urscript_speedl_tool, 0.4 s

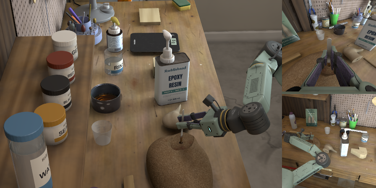R 128 934 1119, -74 47 48, 54 -1 84, 8. Base. Camera 1980, 0 59 81, 100 0 0

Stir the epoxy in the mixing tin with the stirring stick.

speedl(in_tool([0.004, 0.006, 0.007, 0.00, 0.00, 0.00]), a=5)
rq_move(255)
set_base([0.000, 0.000, 0.000])
